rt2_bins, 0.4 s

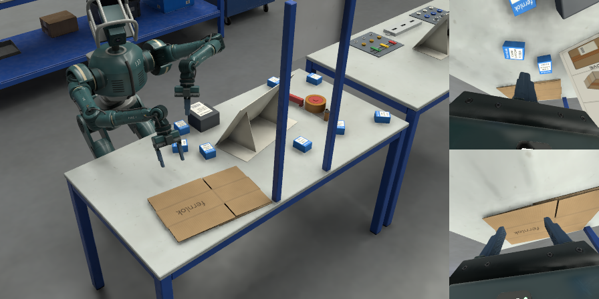R 679 -126 119, 47 -7 -88, 15 99 0, 80. L 484 93 173, 32 -27 -91, 64 76 0, 0. Base. Camera 2156 -1009 1468, -63 49 -60, 62 78 -1

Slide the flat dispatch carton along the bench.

0 128 128 128 128 128 128 70 128 128 128 128 128 128 254 159 96 130
